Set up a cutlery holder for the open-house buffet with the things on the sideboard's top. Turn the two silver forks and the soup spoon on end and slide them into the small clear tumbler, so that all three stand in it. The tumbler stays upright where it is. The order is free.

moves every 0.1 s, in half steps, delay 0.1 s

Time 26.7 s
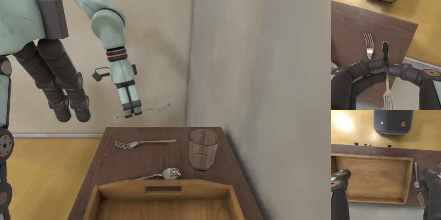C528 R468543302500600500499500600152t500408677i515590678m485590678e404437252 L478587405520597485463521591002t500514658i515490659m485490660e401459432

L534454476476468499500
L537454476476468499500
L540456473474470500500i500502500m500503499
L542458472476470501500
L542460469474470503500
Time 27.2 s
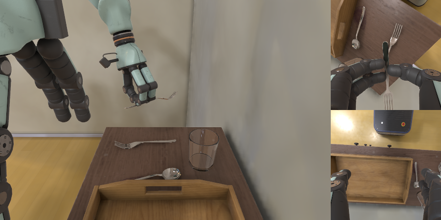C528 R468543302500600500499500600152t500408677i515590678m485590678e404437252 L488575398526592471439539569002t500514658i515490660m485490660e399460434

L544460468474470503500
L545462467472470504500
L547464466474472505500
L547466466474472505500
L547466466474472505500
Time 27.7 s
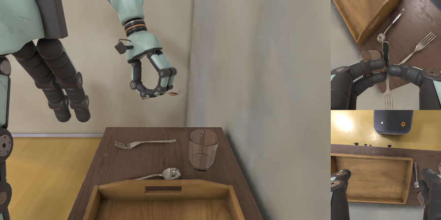C528 R468543302500600500499500600152t500408677i515590678m485590678e404437252 L500565389532585459422549540001t500514658i515490660m485491660e402463434

L547468466472474507500
L548470464471474508500t500497499m500504498
L548474464472474509500
L547476466472474509500
L546478464472476509500
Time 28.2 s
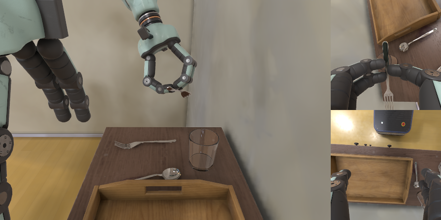C528 R468543302500600500499500600152t500408677i515590678m485590678e404437252 L513556379537576447412548507001t500514659i515490660m485491660e408468434

L544480465470476511500
L544482465470478514500
L542484467470478514500
L542488467470478514500
L539492469470478514500e524540504
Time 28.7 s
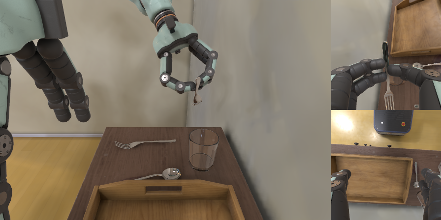C528 R468543302500600500499500600152t500408677i515590678m485590678e404437252 L525552370541565436409534476001t500514659i515490660m485491660e416476432

L538494470470480514500
L535498473470482514500
L532500472468482515500
L529502475470482516500
L524504479474486515500
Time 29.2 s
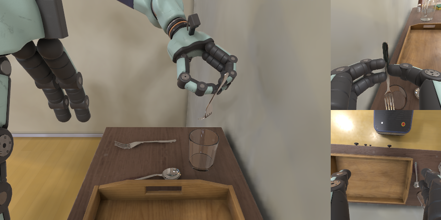C528 R468543302500600500499500600152t500408677i515590678m485590678e404437252 L534550362545552427412511454001t500514659i515490660m485491660e422486433

L516504482479490512500
L508504491
L503500498496498501500
hold
hold
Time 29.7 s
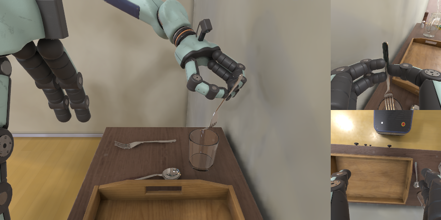C528 R468543302500600500499500600152t500408677i515590678m485590678e404437252 L538551359546545424415499448001t500514659i515490660m485491660e424491432

L497524502
L495548507502500499500
L495568509
L493572511500500497500
L493568511
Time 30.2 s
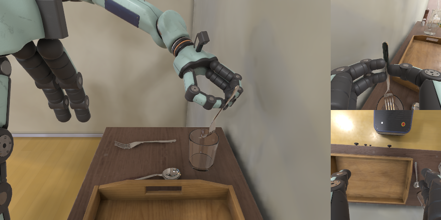C528 R468543302500600500499500600152t500408677i515590678m485590678e404437252 L537562360546546424415499448001t500514659i515490660m485491660e425498435

L495558509
L496544508
L497530502
L498514501
Lt500496498i500501501
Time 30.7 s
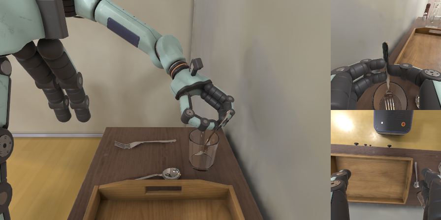C528 R468543302500600500499500600152t500408677i515590678m485590678e404437252 L535574362546545424414500448001t500514659i515490660m485491660e425506437

L498500501503500500500
hold
L500498500
Lt500497498i500501500m500503498
L500502500t500499499m500501499
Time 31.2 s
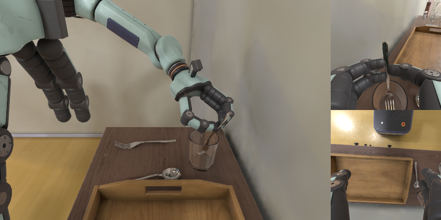C528 R468544302500600500499500600152t500408677i515590678m485590678e404437252 L535574362546546424414501448001t500514659i515490661m485491660e425505437

L500506500t500501500i500499500m500499500
hold
Lt500501500i500498500m500499500
Lt500502500i500498500m500498500
Lt500504500i500496500m500497500
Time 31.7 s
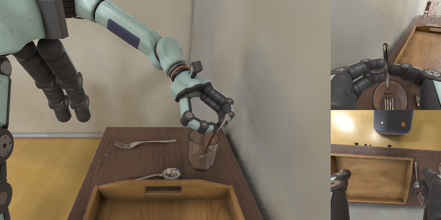C528 R468543302500600500499500600152t500408677i515590678m485590678e404437252 L535575362546546424414501448004t500515659i515489661m485490660e426506437

Lt500506500i500493500m500492500
Lt500508500i500490500m500489500
Lt500510500i500489500m500488500
Li500491500m500490500
hold
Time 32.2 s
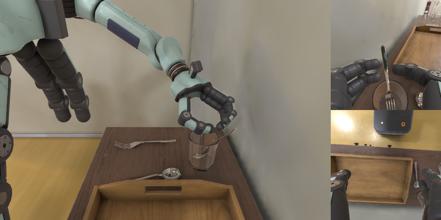C528 R468543302500600500499500600152t500408677i515590678m485590678e404437252 L535575362546546424414501448028t500527659i515476661m485477660e426506437

hold
hold
L493494508502498509500t500500499
L488488517502494519500
L481484525505492526500
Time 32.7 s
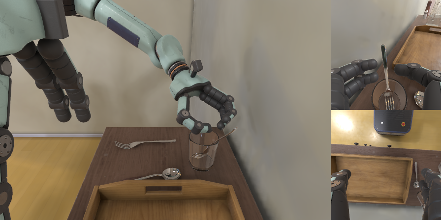C528 R468544302500600500499500600152t500408677i515590678m485590678e404437252 L534574364545549425416496446032t500528658i515474661m485474660e425501436

L476488531508490532500
L473492534510486535500
L472496535510484535500
L469500535512484534500
L466504534512484534500
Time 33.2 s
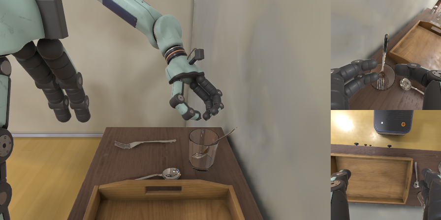C528 R468543302500600500499500600152t500408677i515590678m485590678e404437252 L527573373536567435428476435032t500528658i515474661m485474660e424484428

L465508533512484534500
L466510532513482533500
L465514530515482532500
L465518530514480530500
L465522527515480529500
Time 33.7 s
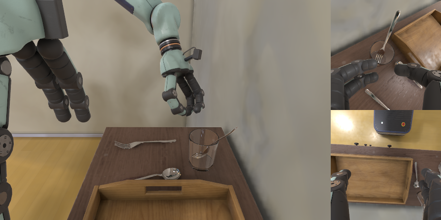C528 R468543302500600500499500600152t500408677i515590678m485590678e404437252 L517576382524582448449465421032t500528658i515474661m485474660e424474420

L467524526517478528500
L469526525517478528500
L469528525517478528500
L469530522518476526500
L472532519520476525500
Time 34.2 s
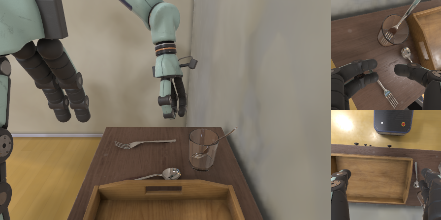C528 R468543302500600500499500600152t500408677i515590678m485590678e404437252 L508584389512593465476468408032t500528658i515474661m485474660e427469410

L474534515519476524500
L478536515520476522500
L480536513522476521500
L483534511522474521500
L488534507523474520500
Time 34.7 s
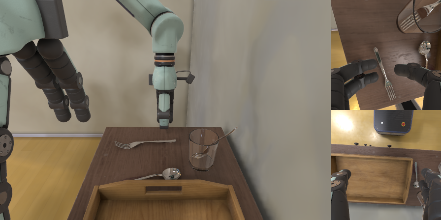C528 R468543302500600500499500600152t500408677i515590678m485590678e404437252 L502593394498599483503483401032t500528658i515474661m485474660e433471397

L491534505522476518500
L496530501521480514500
L498522501516484510500
L499512498509490505500
hold
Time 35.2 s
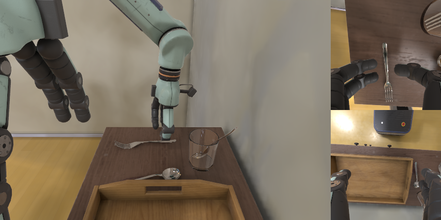C528 R468544302500600500499500600152t500408677i515590678m485590678e404437252 L501600395488599497521500402032t500528658i515474661m485474660e439477386

hold
hold
L494522499t500496500i500504499m500504499
L492542499t500495500i500506499m500505499
L494544499m500505500e510524510
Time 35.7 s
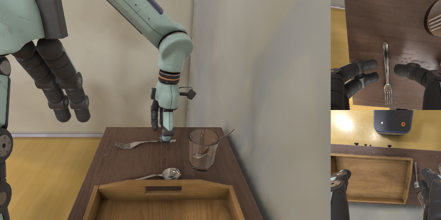C528 R468543302500600500499500600152t500408677i515590678m485590678e404437252 L500604394488599498521500402027t500525658i515476660m485476660e440479385

L500532500t500497500i500503500
L500518500t500499499i500502499m500502499
L499506498t500501500i500500501m500501500
Li500500501
Lt500497499i500503499m500503499
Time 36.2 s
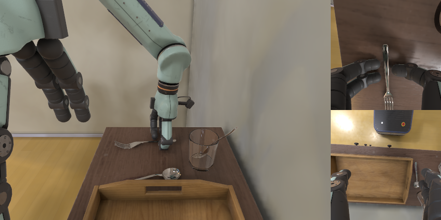C528 R468543302500600500499500600152t500408677i515590678m485590678e404437252 L500609394488599498521500402022t500524658i515480660m485479660e441482386

Lm500504499
Li500503499m500503499
Lt500498500i500502500m500502500
Lt500501501i500500501m500500501
Lt500497501i500503501m500503501
Lt500496501i500504501m500504501
hold
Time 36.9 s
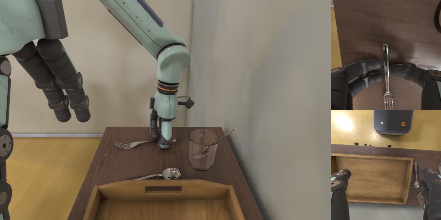C528 R468543302500600500499500600152t500408677i515590678m485590678e404437252 L499609394488599498521500402013t500519658i515484660m485483660e441482386

Lt500496500i500505500m500505500
Lt500496500i500505500m500505500
Li500505500m500505500
Lt500499500i500501500m500505500
Lt500500499i500501499m500500499
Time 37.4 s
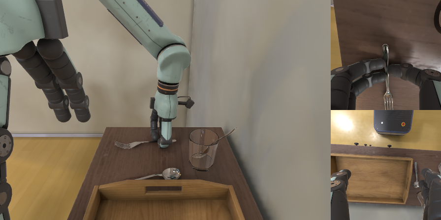C528 R468543302500600500499500600152t500408677i515590678m485590678e404437252 L500609394489599498521500402002t500514659i515489661m485490660e441482387

Lt500498498i500502498m500501498
L500504500
L500502500t500497499i500503499m500502499
hold
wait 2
L500490500
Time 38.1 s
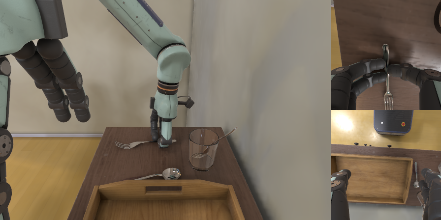C528 R468543302500600500499500600152t500408677i515590678m485590678e404437252 L500609394489599498521500402002t500514658i515490660m485490660e441482387

L500476500500502500500
L503450498495508497500
L508430494487514493500
L511424491480518488500
L513428490479522486500
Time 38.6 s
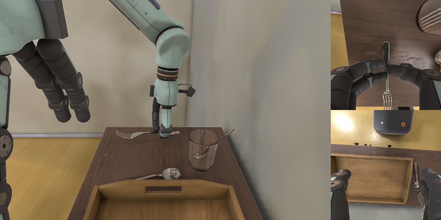C528 R468543302500600500499500600152t500408677i515590678m485590678e404437252 L501596393494599490512491401002t500514658i515490660m485490660e435473391

L517432486479526483500
L519436482480526480500
L521438481478524479500
L524438479478524479500
L527440476480524478500
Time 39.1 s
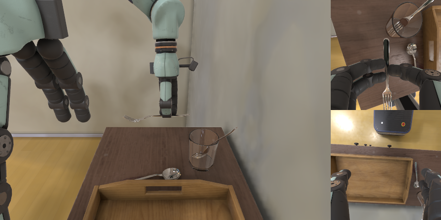C528 R468543302500600500499500600152t500408677i515590678m485590678e404437252 L507578388507596472486473405001t500514658i515490660m485490660e427465403

L529444475481524476500
L530446474483524475500
L532448472483524475500
L532452470483522475500
L532456470483522472500
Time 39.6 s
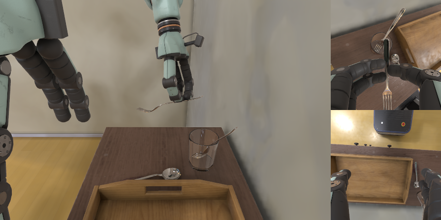C528 R468543302500600500499500600152t500408677i515590678m485590678e404437252 L515564380519587455459465415001t500514658i515491660m485490660e422464411

L535460470485520471500
L535462470485520471500
L534468468486520470500
L532472467487518467500
L532476467487518467500
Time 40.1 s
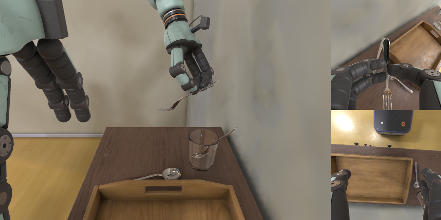C528 R468543302500600500499500600152t500408677i515590678m485590678e404437252 L525554371532574440435471429001t500514658i515491660m485490660e421468418

L531480468488518469500
L529486469490516467500
L529492469488514466500
L526496472488512466500
L525502473491512466500
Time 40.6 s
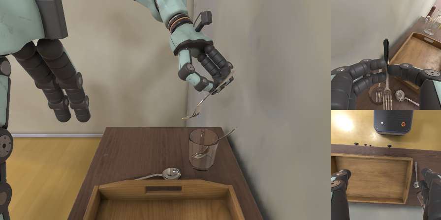C528 R468543302500600500499500600152t500408677i515590678m485590678e404437252 L533550363542556429419487442001t500514658i515491660m485490660e423478426

L518504478492510471500
L513504484494506477500
L507504492496504485500
hold
hold
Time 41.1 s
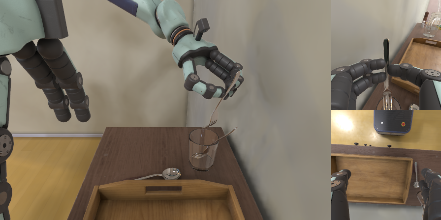C528 R468543302500600500499500600152t500408677i515590678m485590678e404437252 L536551359546546424415499448001t500514658i515490660m485490660e424487431

hold
hold
L500522503498498501500
L499546508
L497568512
L496574514500500503500e506554518
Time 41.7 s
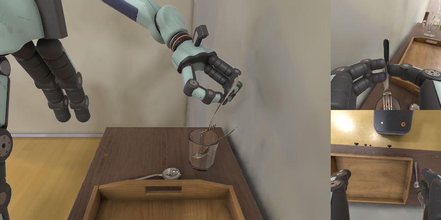C528 R468544302500600500499500600152t500408677i515590678m485590678e404437252 L536557360547545424415498447001t500514658i515490660m485490660e424492433

L493570511e505552516
L495558509498498501500e503540513
L495542507e502528509
L497530505t500496498i500501500e502522506
L500516503
